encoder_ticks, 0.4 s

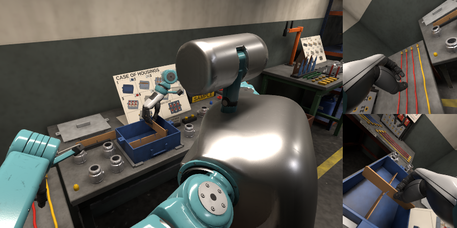R joints 101 72 -88 111 108 -56 -26, 475 -260 968, 0 5 -100, 50 87 4, 0, tips 15 41 124, 21 54 125, 5 55 125. L joints 130 74 -105 129 74 -74 57, 472 300 1033, 0 0 -100, -100 0 0, 15, tips 15 -31 124, 21 -62 125, 4 -62 125. Torso joints 249. Base. Camera 15 480 1463, 39 -80 -47, -90 -44 0
3196,2872,1041,3315,3279,1409,1752,0,15,41,124,21,54,125,5,55,125,3526,2890,851,3512,2888,1207,2696,15,15,-31,124,21,-62,125,4,-62,125,249,0,0,2048

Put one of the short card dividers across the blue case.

3146,2875,1025,3317,3251,1463,1739,0,17,57,118,20,43,121,4,49,123,3526,2890,851,3512,2888,1207,2696,16,15,-31,124,21,-61,125,4,-61,125,249,0,0,2048
